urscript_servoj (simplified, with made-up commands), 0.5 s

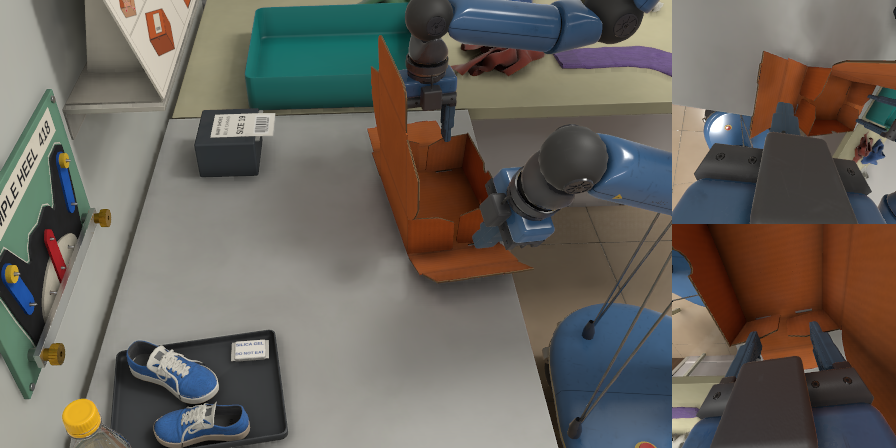R joints -17 26 77 0 -103 -87, 563 -68 88, -1 0 -100, 97 25 -1, 70. L joints 18 1 114 27 -101 10, 479 247 129, 33 -35 -88, 27 -85 45, 0. Torso joints 722. Base. Camera 599 1030 826, 9 -75 -65, -100 -9 -3
right: servoj([-0.2944, 0.4470, 1.3513, 0.0004, -1.8058, -1.5262])
right: rq_move(64)
left: servoj([0.3220, 0.0118, 1.9946, 0.4635, -1.7614, 0.1805])
left: rq_move(255)
set_torso([0.722])
set_base([0.000, 0.000, 0.0000])

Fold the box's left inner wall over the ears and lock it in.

right: servoj([-0.2919, 0.4394, 1.3303, 0.0003, -1.7870, -1.5280])
right: rq_move(62)
left: servoj([0.3183, -0.0360, 1.9457, 0.2254, -1.6472, 0.0717])
left: rq_move(243)
set_base([0.000, 0.000, -0.0001])
